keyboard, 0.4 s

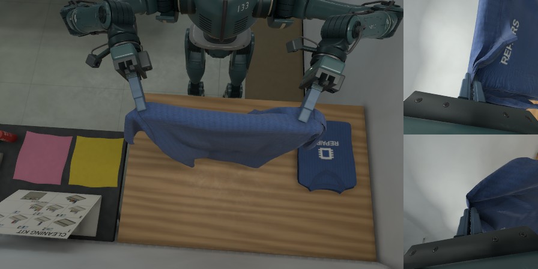R -139 510 179, 26 21 -94, -6 98 20, 3. L 219 516 155, -40 21 -89, 8 98 19, 4. Base. Camera 2018, -1 98 22, 100 1 0

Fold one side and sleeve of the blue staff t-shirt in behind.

R> x3 L> x4
